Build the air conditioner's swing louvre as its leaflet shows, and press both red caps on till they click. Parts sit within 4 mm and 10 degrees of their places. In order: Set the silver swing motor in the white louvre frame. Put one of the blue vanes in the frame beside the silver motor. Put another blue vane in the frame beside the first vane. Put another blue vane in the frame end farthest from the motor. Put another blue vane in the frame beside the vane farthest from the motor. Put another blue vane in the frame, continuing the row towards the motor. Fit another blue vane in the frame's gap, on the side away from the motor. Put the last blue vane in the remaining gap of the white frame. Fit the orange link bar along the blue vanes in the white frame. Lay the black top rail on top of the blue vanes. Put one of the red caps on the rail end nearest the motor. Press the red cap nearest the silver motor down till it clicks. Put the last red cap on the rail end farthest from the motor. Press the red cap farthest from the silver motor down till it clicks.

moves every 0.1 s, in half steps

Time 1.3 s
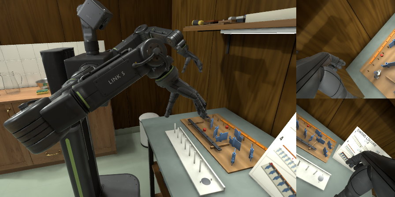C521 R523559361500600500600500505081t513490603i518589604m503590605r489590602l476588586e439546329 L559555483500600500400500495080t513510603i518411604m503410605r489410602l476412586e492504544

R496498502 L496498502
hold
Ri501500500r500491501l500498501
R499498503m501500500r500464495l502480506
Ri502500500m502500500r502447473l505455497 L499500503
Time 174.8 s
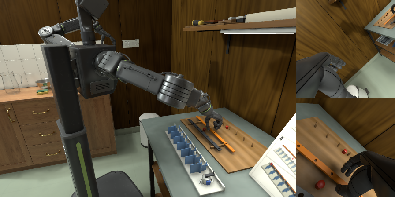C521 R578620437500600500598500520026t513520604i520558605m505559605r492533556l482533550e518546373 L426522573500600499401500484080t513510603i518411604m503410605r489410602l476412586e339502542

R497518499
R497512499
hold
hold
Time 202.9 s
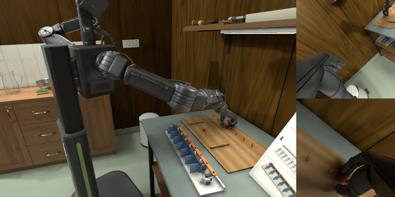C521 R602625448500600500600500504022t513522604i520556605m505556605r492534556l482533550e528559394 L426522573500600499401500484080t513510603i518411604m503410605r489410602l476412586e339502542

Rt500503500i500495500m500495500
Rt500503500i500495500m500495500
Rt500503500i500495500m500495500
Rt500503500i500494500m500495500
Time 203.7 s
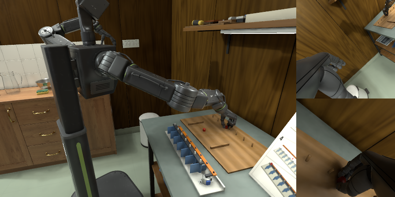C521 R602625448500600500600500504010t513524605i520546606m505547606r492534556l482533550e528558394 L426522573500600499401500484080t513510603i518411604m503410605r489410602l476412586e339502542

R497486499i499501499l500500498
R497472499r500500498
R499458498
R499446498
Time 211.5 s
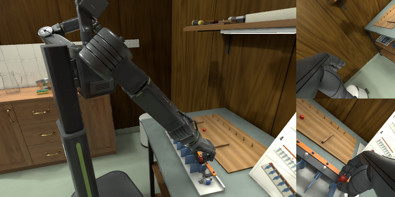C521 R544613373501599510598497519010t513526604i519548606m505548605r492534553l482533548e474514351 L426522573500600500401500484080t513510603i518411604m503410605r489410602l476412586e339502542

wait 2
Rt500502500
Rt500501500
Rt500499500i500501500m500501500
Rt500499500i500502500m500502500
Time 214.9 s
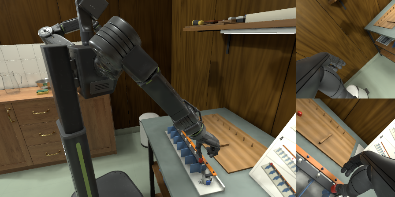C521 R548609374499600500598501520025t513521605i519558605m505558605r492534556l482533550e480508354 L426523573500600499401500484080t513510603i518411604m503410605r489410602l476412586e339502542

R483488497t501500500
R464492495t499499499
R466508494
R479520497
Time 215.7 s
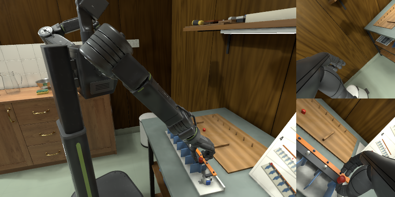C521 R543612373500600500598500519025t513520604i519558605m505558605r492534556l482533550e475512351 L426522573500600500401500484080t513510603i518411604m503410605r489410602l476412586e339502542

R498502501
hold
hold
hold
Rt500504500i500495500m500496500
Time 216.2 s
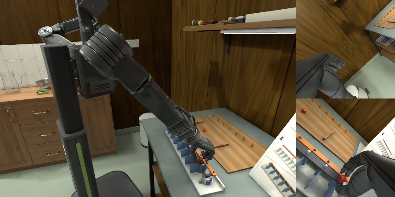C521 R543612373500600500598500520025t513520604i519558605m505558605r492534556l482533550e475512351 L426522573500600500401500484080t513510603i518411604m503410605r489410602l476412586e339502542

hold
Rt500504500i500494500m500496500
Rt500504500i500494500m500495500
Ri500494500
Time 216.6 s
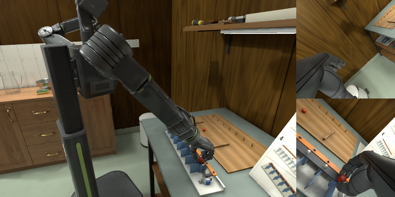C521 R543612373500600500598500520013t513526604i520551606m505552605r492534556l482533550e475512351 L426522573500600500401500484080t513510603i518411604m503410605r489410602l476412586e339502542

Rt499503500i500494500m500495500
Rt499504500i500499499m500495500
Ri500500499m499500500
R498500501t500502499i500496499m500499499r500500499l500500499
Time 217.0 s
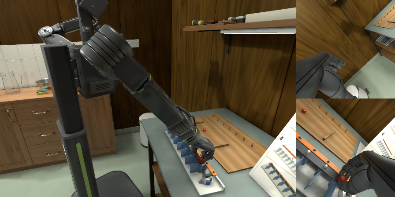C521 R543612373500600500598500520010t513528605i520550606m505550606r492534556l482533550e475512351 L426522573500600500401500484080t513510603i518411604m503410605r489410602l476412586e339502542

Rr500500498l500500498
Ri499495499
R500496500r500501498
R498494501
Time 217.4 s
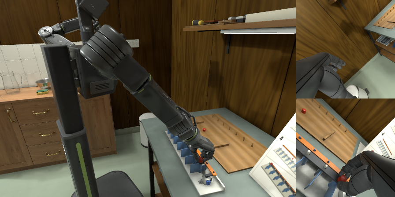C521 R543612373500600500598500520010t513527604i520548606m505550605r492534553l482533548e475512351 L426522573500600500401500484080t513510603i518411604m503410605r489410602l476412586e339502542

R498490501
R498490501
hold
hold
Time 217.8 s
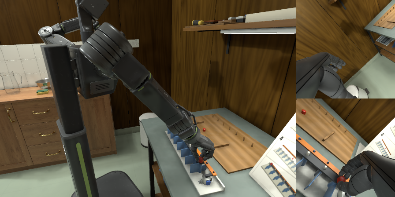C521 R543611373500600500598500520010t512527604i520548606m505551605r492535553l482533548e475511351 L426522573500600500401500484080t513510603i518411604m503410605r489410602l476412586e339502542

hold
Rt501502500l500501499
hold
Ri500498499
R499496498t500501500i500499500m500499500l500499500
R499494498t500499500i500501500m500501500
Rt500498500m500502500l500499501
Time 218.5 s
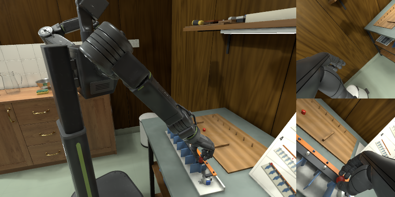C521 R543611373500600500598500520012t513527604i521550606m505551606r492535553l482533548e475511352 L426522573500600500401500484080t513510603i518411604m503410605r489410602l476412586e339502542

R498496501t500497500i499502500m500502500
Rt500497500i499502500m500503500
Rt500494500i500507500m500506500
Rt500496500i500508499r500500501l501500501
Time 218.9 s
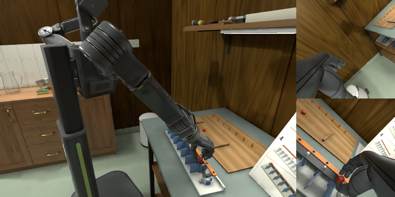C521 R543610373500600500598500520021t513522604i520554606m506556605r492535553l482532548e474511352 L426522573500600500401500484080t513510603i518411604m503410605r489410602l476412586e339502542

Rt500498500i500506499r500500502
hold
R501488502t500498500i500502500m500502500l500500501
R503470505500498500500r500499501
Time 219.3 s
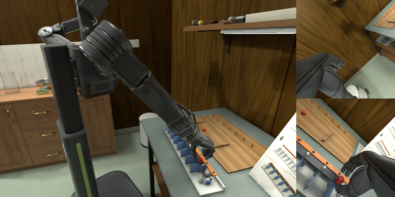C521 R543609373500600500598500520027t513520604i520559605m506559606r492534555l482532550e474510352 L426522573500600500401500484080t513510603i518411604m503410605r489410602l476412586e339502542

R509462522497488499500
R518472551495470498500
R527486580494454496500
R536498598492444497500
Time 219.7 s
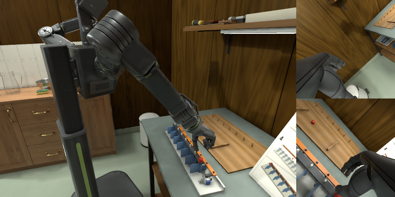C521 R546605380501600498595500533028t512519604i520560605m506560606r492534555l482532550e479505355 L426522573500600500401500484080t513510603i518411604m503410605r489410602l476412586e339502542

R539502608492438497500
R540504612493436495500
R539502614495436494500
R540502612494436492500
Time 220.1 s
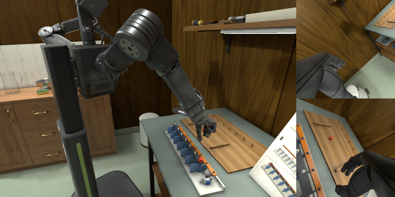C521 R554605400505600494574500568029t512519604i520560605m506560606r492534555l482532550e494504360 L426522573500600500401500484080t513510603i518411604m503410605r489410602l476412586e339502542

R540502612494436492500
R540502612496436491500
R539502612496436491500
R538502611497436490500
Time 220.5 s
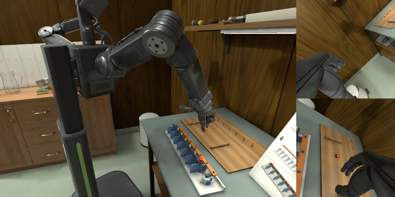C521 R561606419512599493544501590029t512519604i520560605m506560606r492534555l482532550e509504371 L426522573500600500401500484080t513510603i518411604m503410605r489410602l476412586e339502542

R538502611497434490500
R539502608500436491500
R535510601500440491500
R531520587501448493500
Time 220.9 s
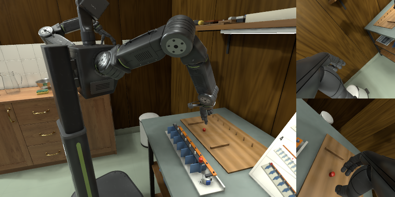C521 R567607437519598498509501600029t512519604i520560605m506560606r492534555l482532550e521506383 L426522573500600500401500484080t513510603i518411604m503410605r489410602l476412586e339502542

R521532563501462493500
R513540536502478495500
R505536515
R501522502
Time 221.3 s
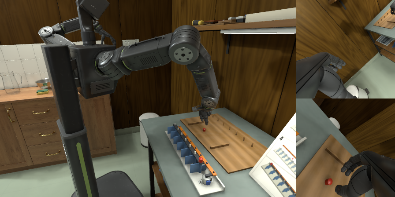C521 R570614443521598500496500600029t512519604i520560605m506560606r492534555l482532550e528513389 L426522573500600500401500484080t513510603i518411604m503410605r489410602l476412586e339502542

hold
hold
hold
hold
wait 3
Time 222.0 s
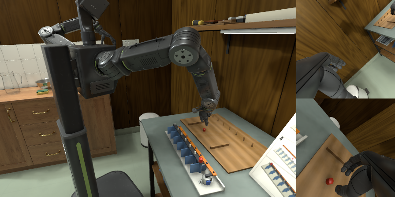C521 R570614443521598501496500600029t512519604i520560605m506560606r492534555l482532550e528514389 L426522573500600499401500484080t513510603i518411604m503410605r489410602l476412586e339502542

hold
R496510497
R496522497501500502500
R496534497
R496540497
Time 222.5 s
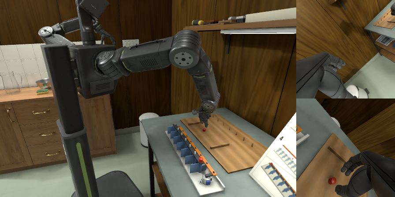C521 R569617443521598501496500600029t512519604i520560605m506560606r492534555l482532550e528517389 L426522573500600499401500484080t513510603i518411604m503410605r489410602l476412586e339502542

R498538496
R497532499500500500500
R497522499
R497514499
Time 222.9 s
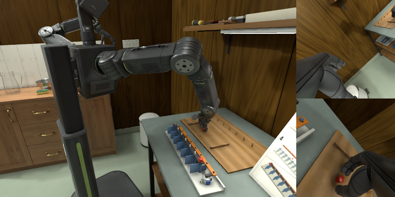C521 R569623443520598501496500600029t512519604i520560605m506560606r492534555l482532550e530522389 L426522573500600499401500484080t513510603i518411604m503410605r489410602l476412586e339502542

hold
hold
R500500500
hold
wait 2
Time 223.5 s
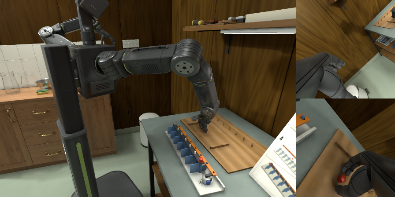C521 R569624443520598501496500600029t512519604i520560605m506560606r492534555l482532550e530523389 L426522573500600499401500484080t513510603i518411604m503410605r489410602l476412586e339502542

Rt500505500i500495500m500494500
hold
Rt500505500i500495500m500494500
Rt500504500i500495500m500494500
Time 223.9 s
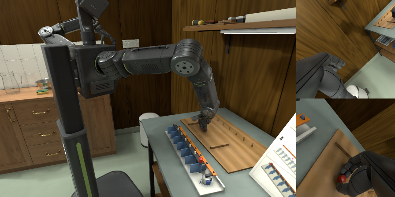C521 R569624443520598501496500600018t513524604i520554605m506554606r492534555l482532550e530523389 L426522573500600499401500484080t513510603i518411604m503410605r489410602l476412586e339502542

Rt500504500i500495500m500494500
Rt500504500i500495500m500494500
Rt500504500i500494500m500494500
Rt500499500i500494500m500499499
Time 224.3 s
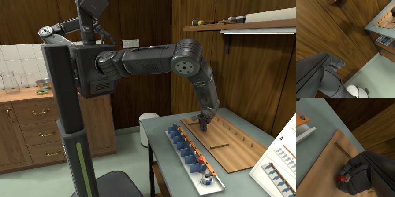C521 R569624443520598501496500600010t513526605i520549606m506548606r492534555l482532550e530523389 L426522573500600499401500484080t513510603i518411604m503410605r489410602l476412586e339502542

Rt500503499i500499499m500497498
Rt500505499i499500499r500500499l500501499
R497496499r500500498
R497488499l500501498
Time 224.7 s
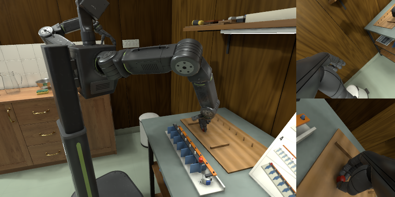C521 R569624443520598501496500600010t513526605i520549605m506548605r492534554l482533549e530523389 L426522573500600499401500484080t513510603i518411604m503410605r489410602l476412586e339502542

R497474499i500498500m499498500r500501498
R499458498
R499446498
R499438498
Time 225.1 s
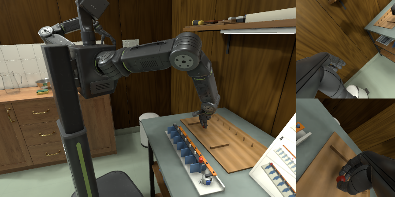C521 R569617443521598501496500600010t513526605i520549606m505548606r492535553l482534548e529518389 L426522573500600499401500484080t513510603i518411604m503410605r489410602l476412586e339502542

R498442501
R500452500
R499466498
R499482498
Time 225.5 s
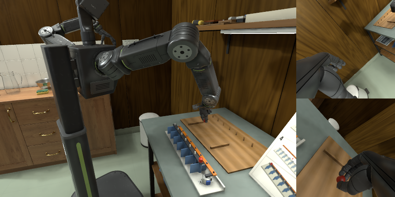C521 R570610443521598501496500600010t513526605i520549606m505548606r492535553l482534548e527511389 L426522573500600499401500484080t513510603i518411604m503410605r489410602l476412586e339502542

R497492499
hold
hold
R481490498500496500500
R462480499500490500500
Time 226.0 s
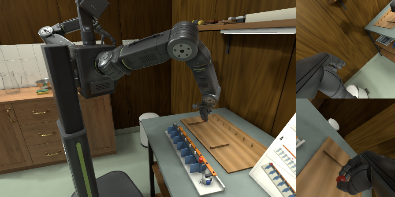C521 R569609443520598501495500600010t513526605i520549606m505548606r492535553l482534548e526510389 L426522573500600499401500484080t513510603i518411604m503410605r489410602l476412586e339502542

R436478495500476500500
R415482494500464500500
R399488493498452501500
R390494493499444503500
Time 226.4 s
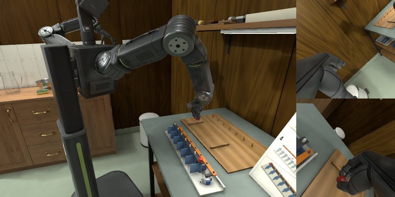C521 R557606442520598504478500598010t513526605i520549606m505548606r492535553l482534548e522505385 L426522573500600499401500484080t513510603i518411604m503410605r489410602l476412586e339502542

R387498492499440503500
R390500493499440503500
R399500493499446503500
R412500493499454503500
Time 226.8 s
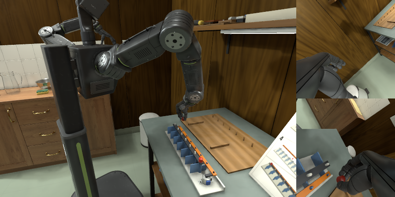C521 R538606441517598510447500585010t513526605i520549606m505548606r492535553l482534548e520502385 L426522573500600499401500484080t513510603i518411604m503410605r489410602l476412586e339502542

R436508495499466503500
R456516497499476503500
R477516498
R490510498500494500500
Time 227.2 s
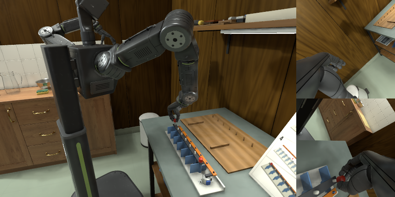C521 R530608441514598512434500575010t513526605i520549606m505548606r492535553l482534548e521502386 L426522573500600499401500484080t513510603i518411604m503410605r489410602l476412586e339502542

hold
R497500499
hold
hold
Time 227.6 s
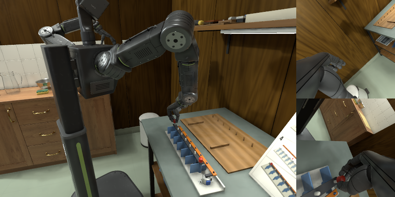C521 R529608441515598513434500575010t513526605i520549606m505548606r492535553l482534548e521503386 L426522573500600499401500484080t513510603i518411604m503410605r489410602l476412586e339502542

R500500500501500502500
R502502499
R502504499
R502506499501500502500
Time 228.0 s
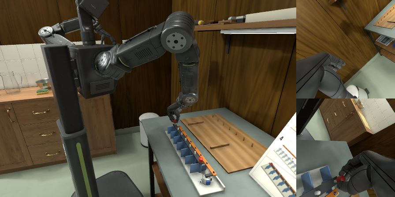C521 R530609441514598513434500575010t513526605i520549606m505548606r492535553l482534548e522503386 L426522573500600499401500484080t513510603i518411604m503410605r489410602l476412586e339502542

R500506500
R499508498
R497510499
R497512499
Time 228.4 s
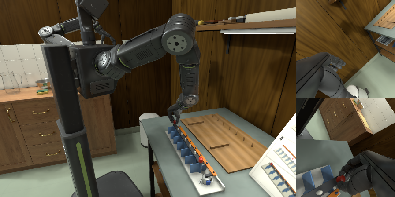C521 R530611441513598513434499575010t513526605i520549606m505548606r492535553l482534548e522505385 L426522573500600499401500484080t513510603i518411604m503410605r489410602l476412586e339502542

hold
hold
hold
hold
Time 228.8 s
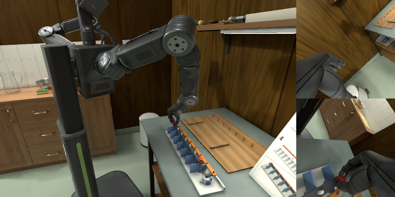C521 R530611441513598513434499575010t512526605i520549606m505548606r492535553l482534548e523506385 L426522573500600499401500484080t513510603i518411604m503410605r489410602l476412586e339502542

Rt500502499i500499499m500499499
Rt500501500i500501500m500499500
Rt500499500m500501500
Rt500498500i500502500m500502500
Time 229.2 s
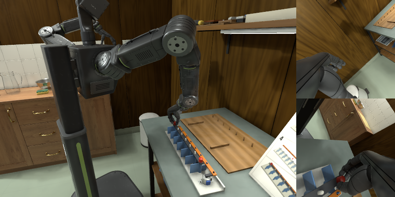C521 R530611441513598513434499575012t512525605i520550606m505548606r492535553l482534548e523506385 L426522573500600499401500484080t513510603i518411604m503410605r489410602l476412586e339502542

Rt500498500i500503500m500503500
Rt500497500i500503500m500503500
Rt500494500i500508500m500510500r500500501l500500501
Rt500496500m500508500r500500502
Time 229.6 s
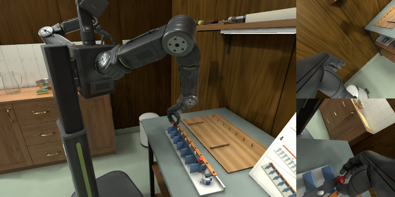C521 R530611441513598513434499575023t512520605i520556606m505555606r492534553l482534548e523506385 L426522573500600499401500484080t513510603i518411604m503410605r489410602l476412586e339502542

Rt500499499m500505499
Rl500500501
Rr500499501
Rl501499501
R499494498498500501500i500499500
R500486500494500505500
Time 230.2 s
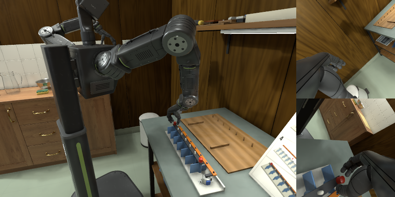C521 R530611441513598513434499575025t512521604i520558606m505558605r492534555l482533550e523506386 L426522573500600499401500484080t513510603i518411604m503410605r489410602l476412586e339502542

R501478502489500510500
R500472504486500513500
R494476510485500516500
R483486519484500517500
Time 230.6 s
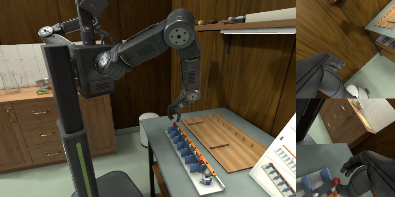C521 R529607442505600505434500575025t512521604i520558606m505558605r492534555l483533550e524501392 L426522573500600500401500484080t513510603i518411604m503410605r489410602l476412586e339502542

R480498523487500515500
R485504516
R492508506497500504500
R497512499
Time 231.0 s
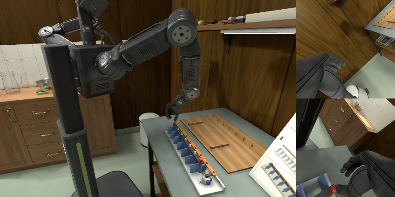C521 R527608444500600500434500575025t512521604i520558606m505558605r492534555l483533550e526500398 L426523573500600499401500484080t513510603i518411604m503410605r489410602l476412586e339502542

R499516498
R499520498
R500520500
Rt500501501
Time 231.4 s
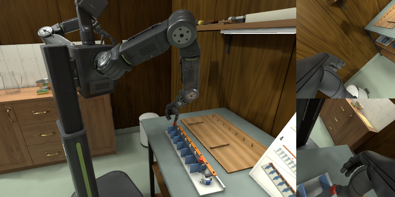C521 R527609444501600499434501575027t512519604i520558606m505558605r492534555l483533550e527501398 L425522573500600499401500484080t513510603i518411604m503410605r489410602l476412586e339502542

Rt500502501
hold
Rt500503501
Rt500504501
R501516497
R501508497t500504500
